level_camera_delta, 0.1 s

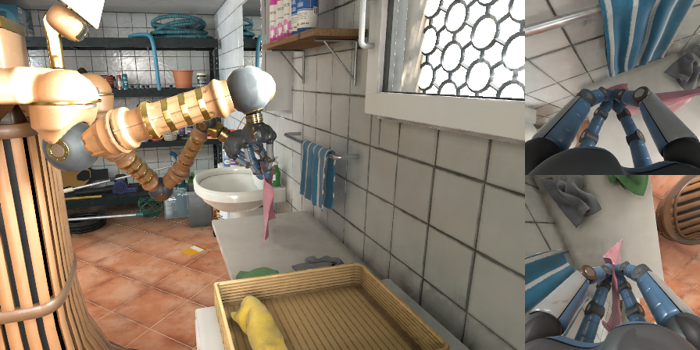R 2 329 1291, 17 98 -11, -65 19 74, 2, tips 0 -10 181, 13 4 180, 2 12 181, -10 -2 184. L 3 332 1494, 82 57 -4, 32 -51 -79, 1, tips 0 12 178, 8 1 178, 0 -9 176, -12 -3 178. Base. Camera 611, 0 25 97, 100 1 0

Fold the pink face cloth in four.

R500500500500500500498t500523486i469497479m498468479r536502478 L500500500500500500499t500482489i476499483m500522485r525503483 B500500500
